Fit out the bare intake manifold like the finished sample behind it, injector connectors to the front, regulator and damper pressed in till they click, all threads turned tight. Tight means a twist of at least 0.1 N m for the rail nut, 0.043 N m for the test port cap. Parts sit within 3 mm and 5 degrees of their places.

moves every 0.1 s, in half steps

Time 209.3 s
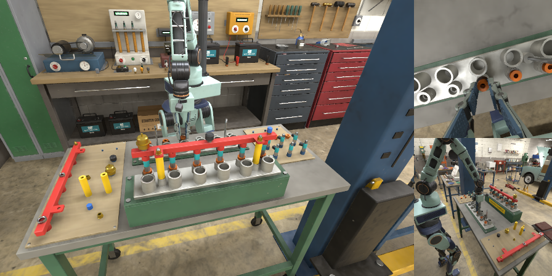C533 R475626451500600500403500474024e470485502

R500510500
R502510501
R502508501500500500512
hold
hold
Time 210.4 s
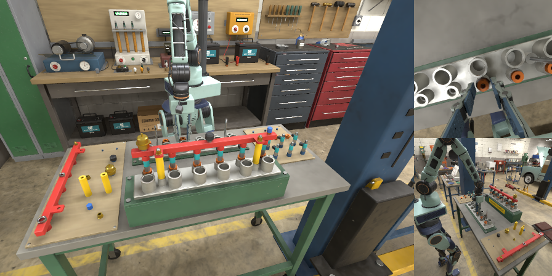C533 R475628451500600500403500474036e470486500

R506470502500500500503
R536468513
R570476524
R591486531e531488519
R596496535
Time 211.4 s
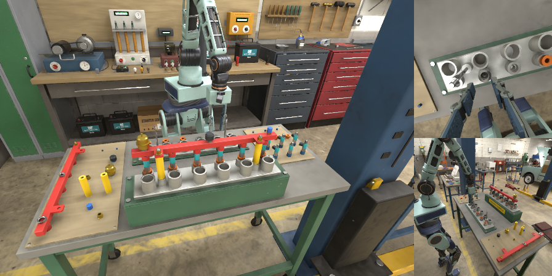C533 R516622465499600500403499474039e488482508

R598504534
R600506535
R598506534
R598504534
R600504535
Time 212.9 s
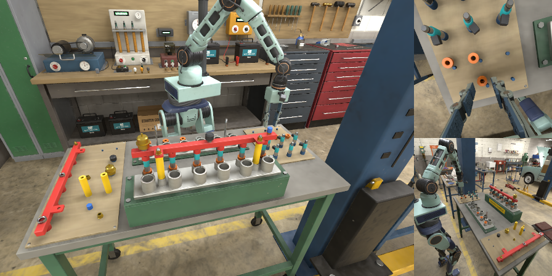C533 R584628487500600500403500474039e526497508

hold
hold
R500516500
R500532500
R500534500
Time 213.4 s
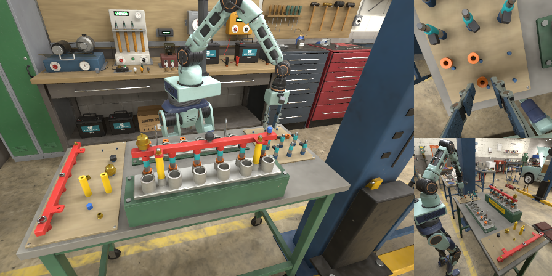C533 R584631487500600500403500474039e527499507

R500524500
R500512500
hold
hold
R500500500500498500479
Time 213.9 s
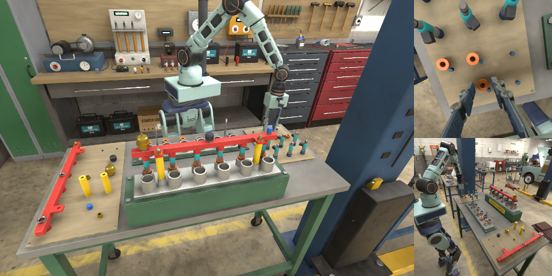C533 R584635487500600500403500474039e529500506

hold
hold
hold
hold
hold
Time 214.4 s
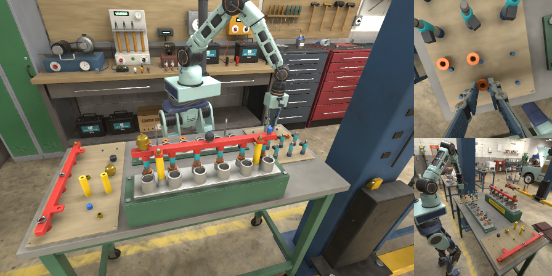C533 R584635487500600500404500474024e529500506

hold
hold
R500476500
R494456498
R466458488
R436470476
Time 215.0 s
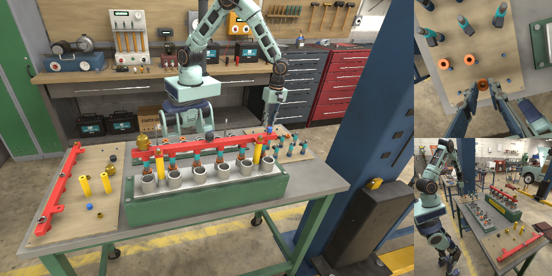C533 R579628486500600500404500473024e524496508

R417480470
R410486467
R408488466
R406488466
R408488466
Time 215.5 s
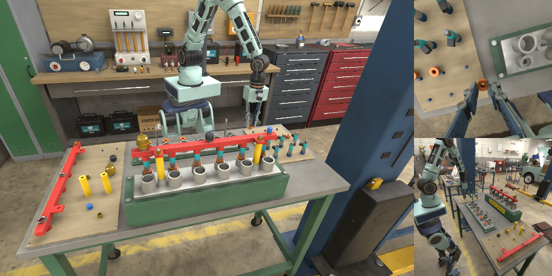C533 R554624477501600500404501473024e508487508

R410490467
R406490466
R408492466e446486499
R408494466
R408496466
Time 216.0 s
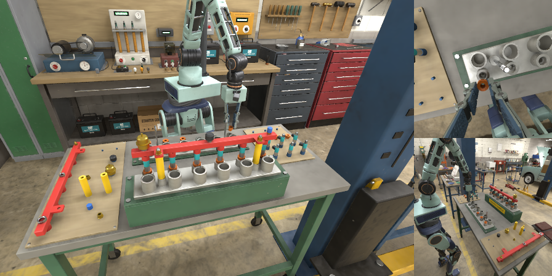C533 R528622468501600500404500473024e493483508

R407496468
R408496466
R406496466
R408498466
R417500470
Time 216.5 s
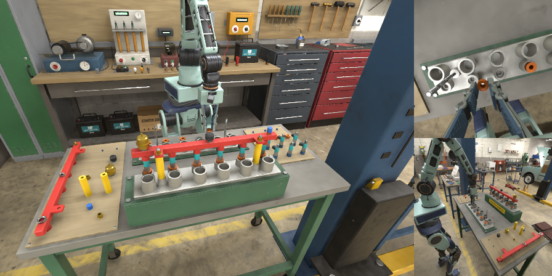C533 R502621459500600500404500473024e482481508

R433502474
R455510484
R475518492
R489512495
hold
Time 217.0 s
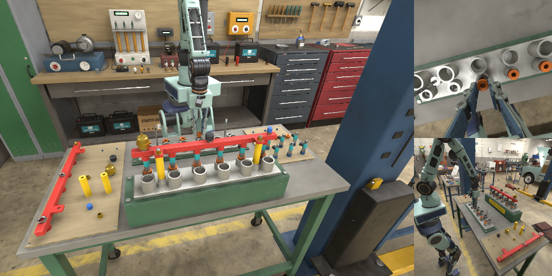C533 R493623456500600500404500473024e478483505

hold
hold
R502502501
R502504501
R502508501
R500510500
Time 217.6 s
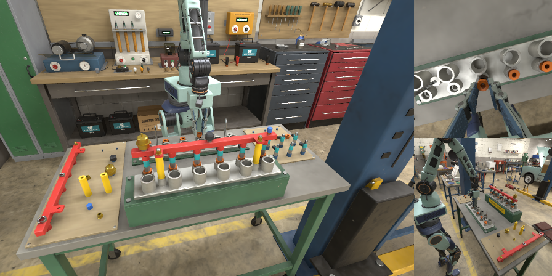C533 R493624456500600500404500473024e478483505

R500508500
R500508500
R500508500
R501508498
R500510500
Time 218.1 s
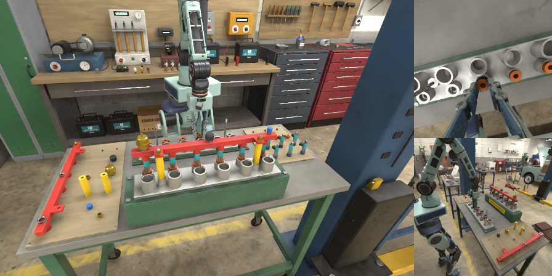C533 R493626456500600500404500473024e478484503

R500510500
R500508500500500500512
hold
hold
hold
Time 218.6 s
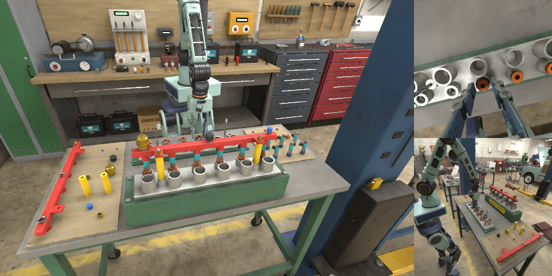C533 R493628455500600500404500473036e479485501

hold
hold
R500484500
R506470502500502500503
R534468512
R566476523
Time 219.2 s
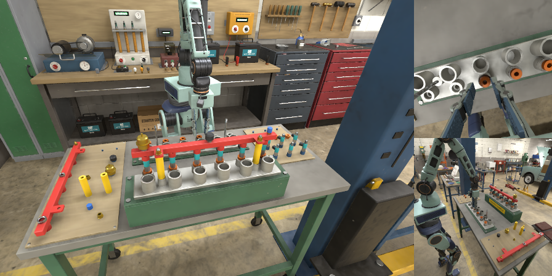C533 R496623456500600500403500474039e480483506

R586486529
R594494530
R596500531
R596502531
R596504531e535508493
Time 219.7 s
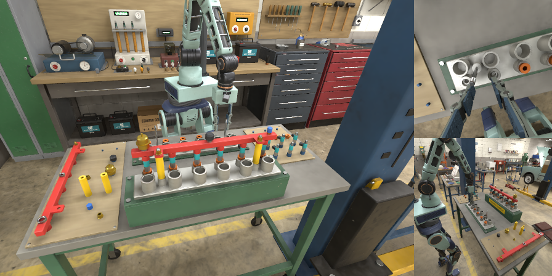C533 R519621464499600500403499474039e491482508

R598506530
R596508524
R598506519
R600506515
R601506511
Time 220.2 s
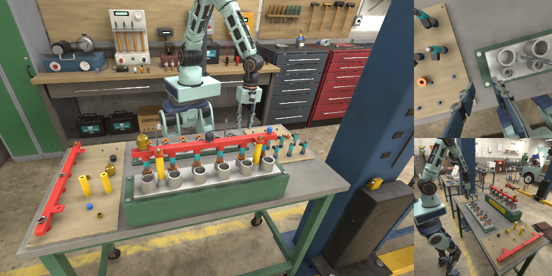C533 R546623470499600500403499474039e504487505

R601506507
R602506505
R599508506
R599508506
R588508506
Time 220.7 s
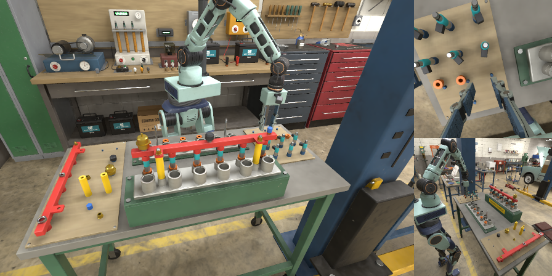C533 R577625472499600501403499474039e520497502

R574510504
R550514503
R528520501
R511514500
hold
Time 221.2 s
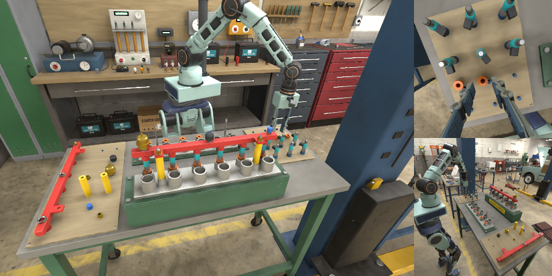C533 R589628473499600501403500474039e528503501

hold
hold
R498516499498500499500
R498532499
R498534499
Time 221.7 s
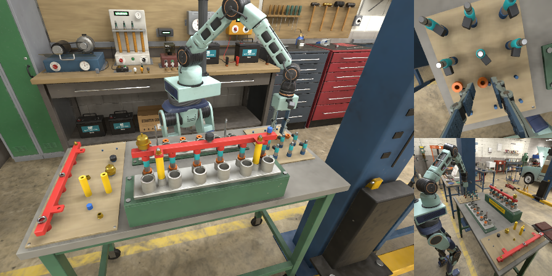C533 R589631472500600500403500474039e529505501

R500524500
R500512500
hold
hold
R500500500500498500479
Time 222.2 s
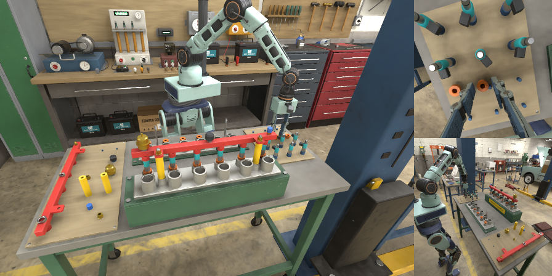C533 R589635472500600500403500474039e531506500

hold
hold
hold
hold
hold
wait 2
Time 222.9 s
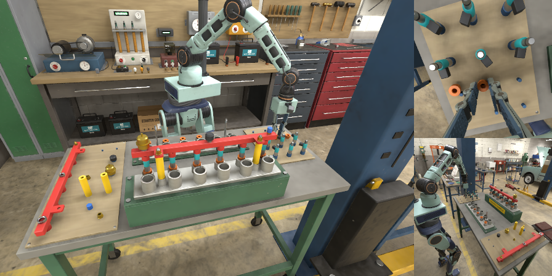C533 R589635472500600500404500473024e531506500

R500478500
R494456500e476476505
R461456499e460464503
R428470496
R406480496
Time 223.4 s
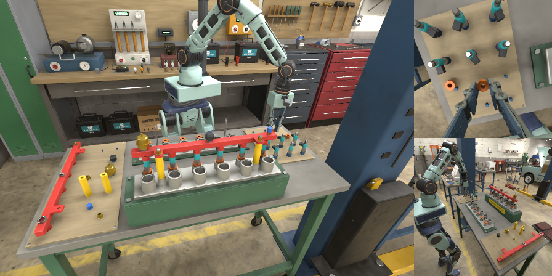C533 R581627472500600499404500473024e522499502

R398486495
R395486493
R395486493502502501500
R393488493
R398488491
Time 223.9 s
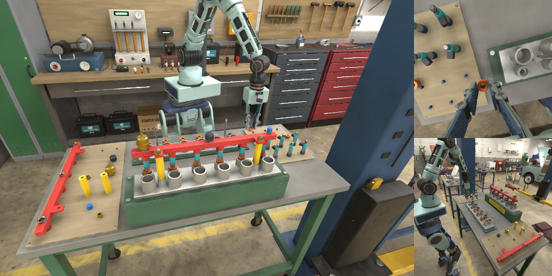C533 R552623471501600500403501474024e505488505

R396490485
R398490480
R401492472
R403494467
R412498466
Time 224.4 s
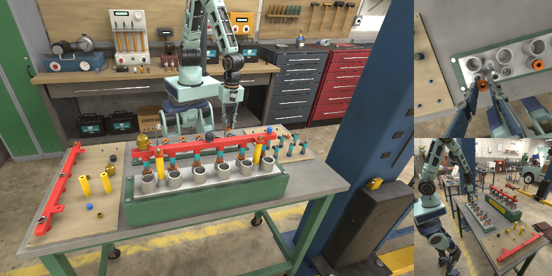C533 R524621465501600500403501474024e491482508

R423500471
R448508479
R474516489
R490514494
hold
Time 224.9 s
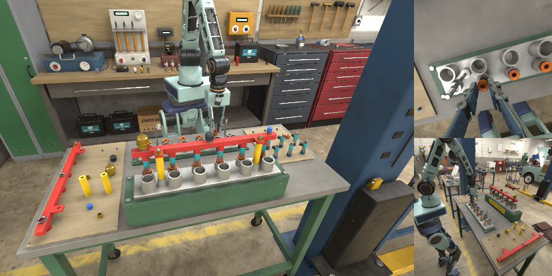C533 R512623460500600500403500474024e486483506

hold
hold
R500502500
R498506499
R498510499
R500510500
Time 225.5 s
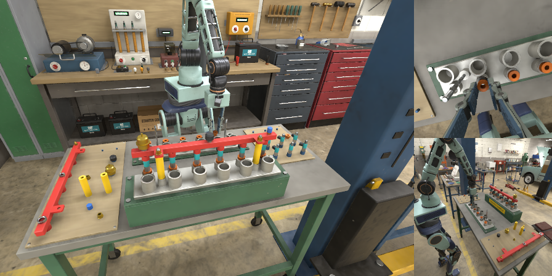C533 R511624460500600500403500474024e486484505

R502508501
R502508501
R500508500
R500508500
R498512499
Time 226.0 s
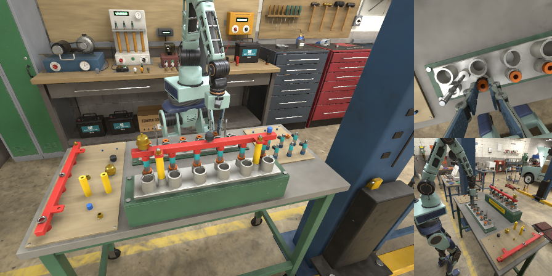C533 R512627460500600500403500474024e487484503

R498510499
R500506500500500500512
hold
hold
hold
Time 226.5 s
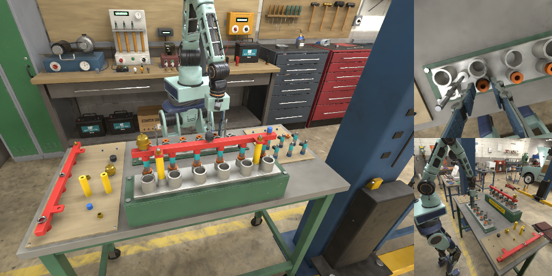C533 R512628460500600500403500474037e488485502

hold
hold
R500484500
R506470502500500500503
R536468513
R571478527e519494517
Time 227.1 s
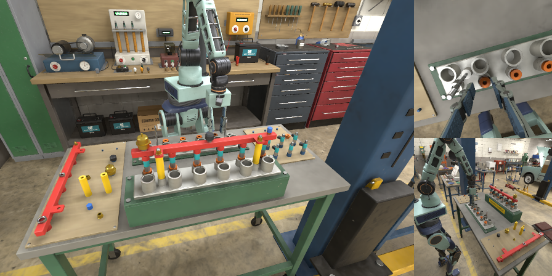C533 R515623461501600500403500474040e488483506

R594488534
R600498537
R604502536
R606504531
R607506524
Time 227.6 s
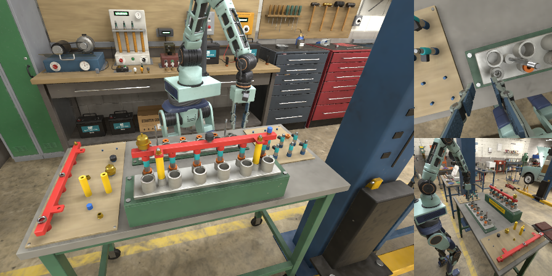C533 R543622470500600500403500474040e500485507

R605506517
R608506512
R609506508
R611506509
R611506509
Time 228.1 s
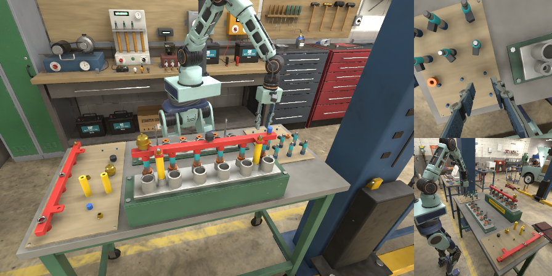C533 R570623473500600500403500474040e517494504

R607506507
R605506507
R599508506e554550494
R586510507e548548494
R557516504498498499500
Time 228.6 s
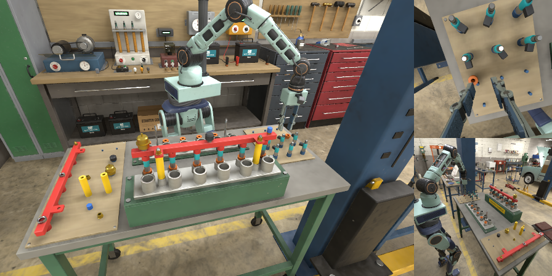C533 R600625475499600501403500474040e533507502

R533520503
R514514502
hold
R498500499
hold
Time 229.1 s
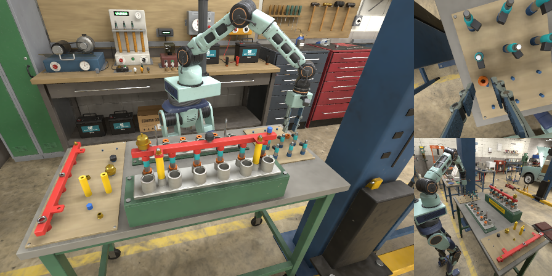C533 R605628475500600500404500474040e537511502

hold
hold
R500518500
R500534500
R501534498
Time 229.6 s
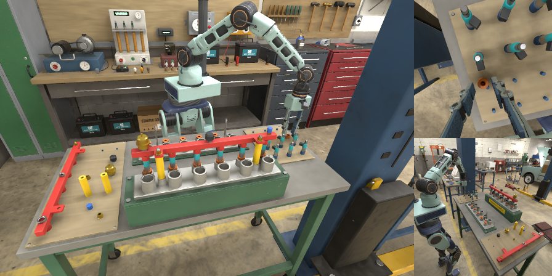C533 R605633475500600500404500474040e538513502

R498524499
R498512499
hold
hold
R500500500500500500479
hold
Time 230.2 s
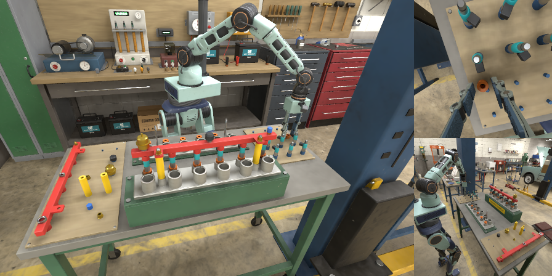C533 R604635475500600500404500474040e539514501

hold
hold
hold
hold
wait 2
R500476500
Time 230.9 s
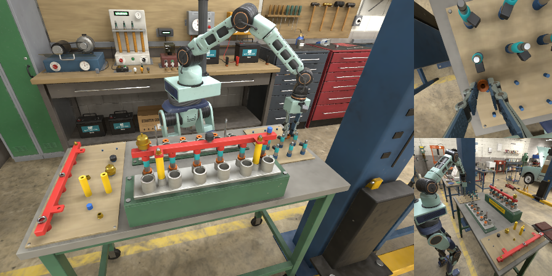C533 R604635475500600500404500474024e539514501

R496456498
R466456494
R431474489
R410482487
R402486486502502501500
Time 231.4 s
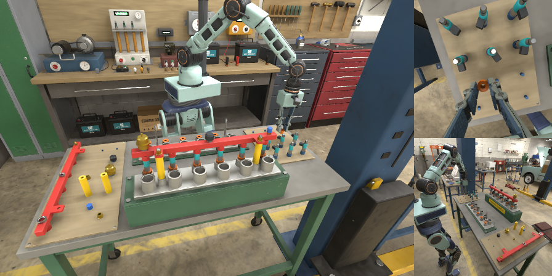C533 R592626473500600499404500473024e529503502

R400490485
R400490485
R400490485
R400490485
R402490486e439470501
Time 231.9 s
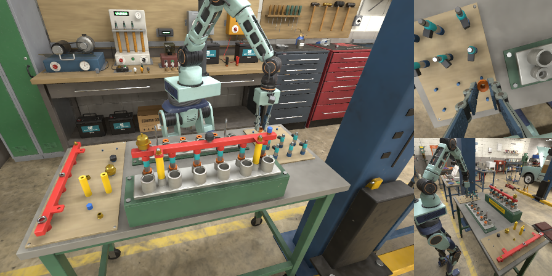C533 R564624469501600500403500474024e512492503

R402490486
R400490485
R404490486
R414494488
R428498490
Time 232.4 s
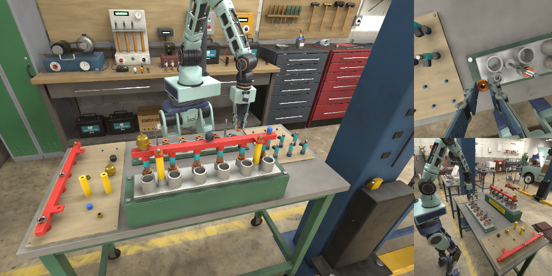C533 R538621466500600500403500474024e497485506

R449508492
R472516495
R488514497
R498504499500500500500
hold
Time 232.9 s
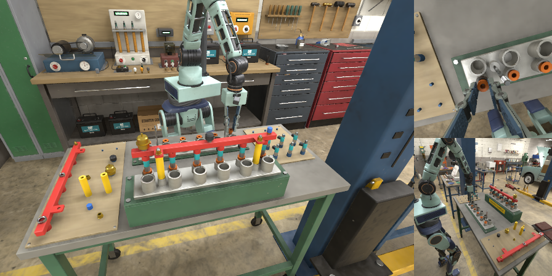C533 R530624465500600500403500474024e494485505

hold
R500500500
R500502500
R500506500
R502508501
R502508501
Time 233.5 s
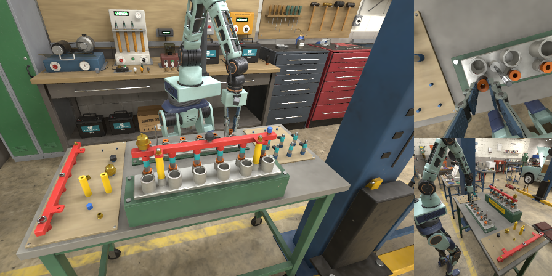C533 R530625465500600500403500474024e495485504

R500508500
R500508500
R500510500
R499510502
R499508502
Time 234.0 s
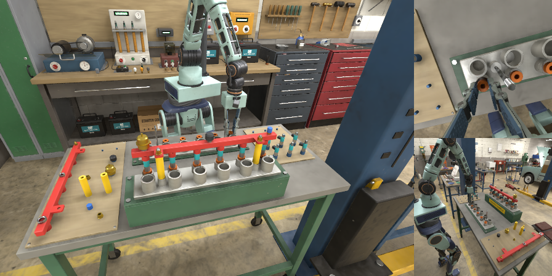C533 R530627465500600500403500474024e496486503

R500506500500500500512
R500504500
hold
hold
hold
hold
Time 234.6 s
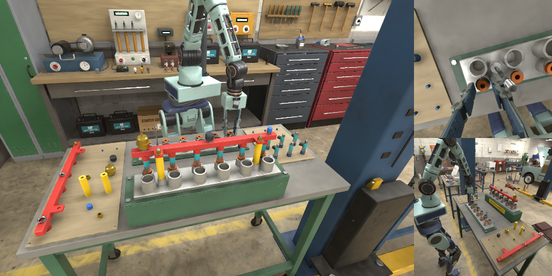C533 R530628465500600500403500474037e496487502

R500484500
R505468498500502500494
R535460488500508500500
R569464479500518500500
R593470469500522500500
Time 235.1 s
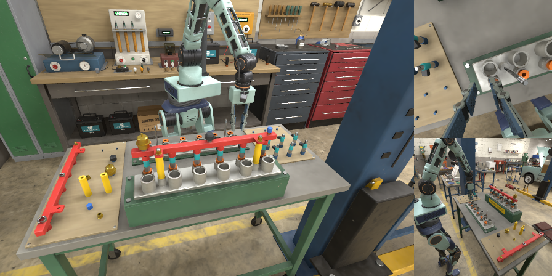C533 R538620462500600500402500481031e497485505

R598476467500524500500
R600476468500524500500
R597476469500524500500
R595480470500522500500
R578488474498518499500
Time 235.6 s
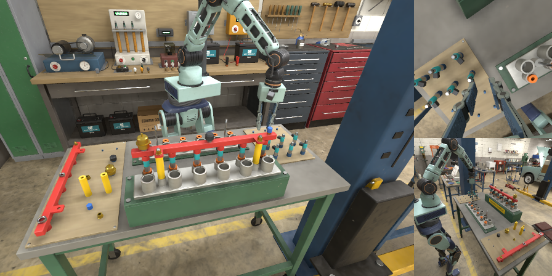C533 R567613453499600501400499505031e511493500

R553500481498512499500
R532512490
R514512497
R503504499499500497500
hold
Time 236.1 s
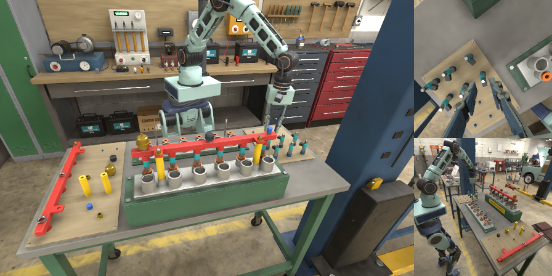C533 R573615451500600500400500509031e517498498

hold
R501522498
R500544500500502500500e508518482
R498556499
R498552499
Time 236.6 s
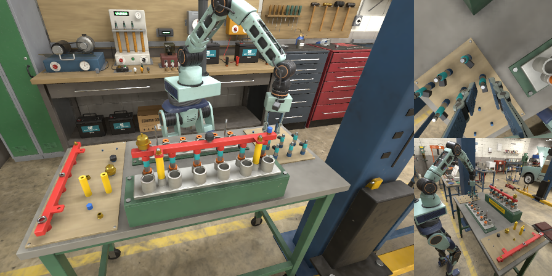C533 R573623450500600500400500510031e518501495

R499542502
R500530500498502499500
hold
R500504500500500500500
hold
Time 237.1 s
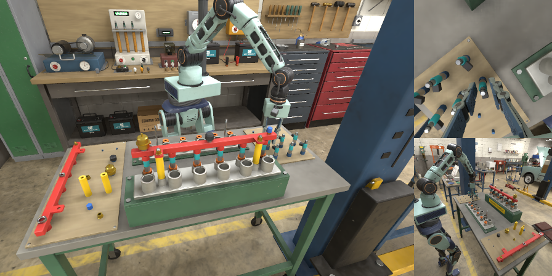C533 R573629450500600500401500510031e520504493

R500500500500500500469
hold
hold
hold
hold
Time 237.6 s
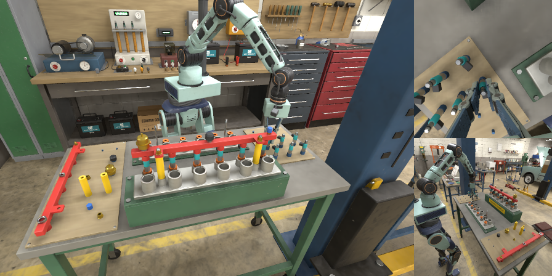C533 R573629450500600500401500511016e520504493

hold
hold
hold
R500480500
R500462500
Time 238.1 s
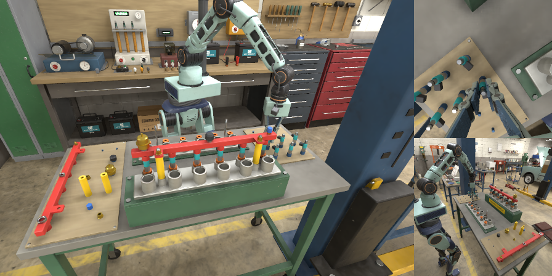C533 R573627450500600500401500510015e520503494

R500452500
R496452500
R470450500500498500500
R440446504502494501500
R422442505502492501500
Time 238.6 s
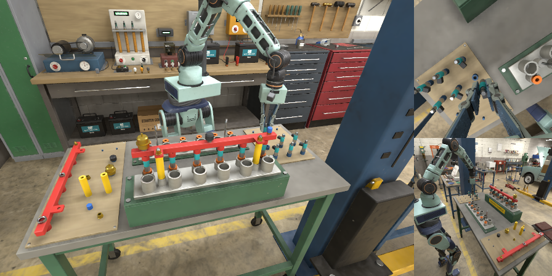C533 R566614451500600500400500508015e512494499

R414444504502492501500
R413446506502494501500
R412444505502494501500
R410444504501492503500
R410448504501492503500
